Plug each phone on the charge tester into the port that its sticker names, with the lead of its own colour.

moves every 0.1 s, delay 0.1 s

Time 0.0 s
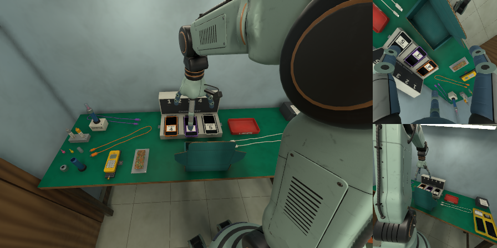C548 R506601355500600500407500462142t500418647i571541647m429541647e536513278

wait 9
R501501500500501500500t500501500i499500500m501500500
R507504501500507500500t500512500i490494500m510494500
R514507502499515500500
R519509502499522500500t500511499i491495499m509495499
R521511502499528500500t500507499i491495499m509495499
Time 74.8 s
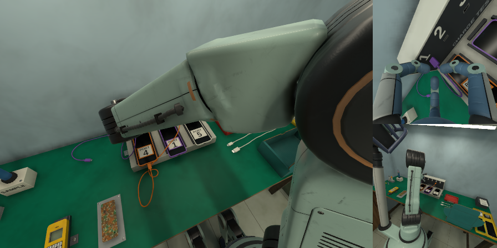C548 R451600343475569567531572438023t500481632i517510632m483509632e534512266

hold
R500500500
hold
hold
B500503500
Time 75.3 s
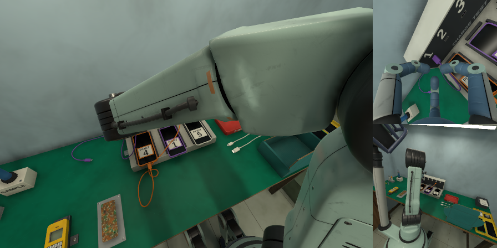C548 R452597342475570567531572438023t500481632i517510632m483509632e535512265

B500509500
B499515500
B499520500
B499525500
B499529500
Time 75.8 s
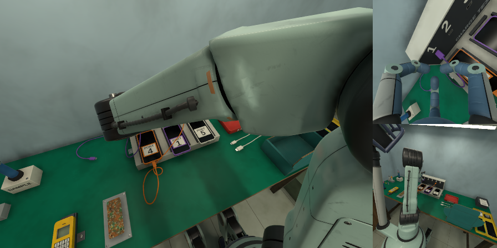C548 R452597342475570567531572438023t500481632i517510632m483509632e533512265

B499532499
R499500500 B499534499
B498535500
B498535500
B499534500
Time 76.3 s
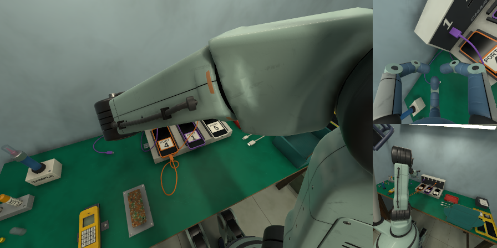C548 R452597342475570567531572438023t500481632i517510632m483509632e533512264

B499532500
B499529500
B499525499
B499521499
B499516500
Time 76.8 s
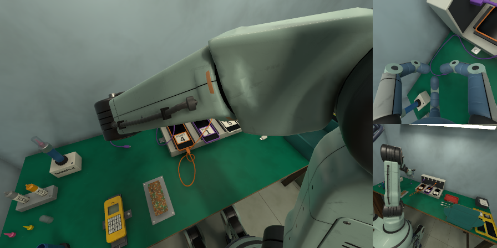C548 R452597342475570567531572438023t500481632i517510632m483509632e534512265

B500509500
hold
hold
hold
hold
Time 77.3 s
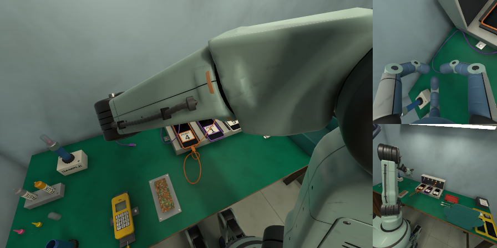C548 R452597342475570567531572438023t500481632i517510632m483509632e535512265

hold
hold
R498504501497504502500
R495508501493509504500
R493511502490513505500
